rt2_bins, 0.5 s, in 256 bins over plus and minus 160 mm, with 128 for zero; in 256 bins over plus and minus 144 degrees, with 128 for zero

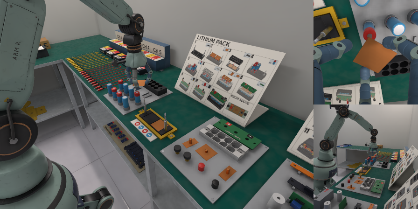R 436 139 113, 0 0 -100, 69 73 0, 55, tips 0 -32 145, 33 18 146, -33 17 146. Base. Camera 73 -491 490, 48 67 -57, 79 -62 -5

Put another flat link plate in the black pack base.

0 117 78 128 128 128 146 182 128 128 128 128 128 128 128 128 128 128 128 128
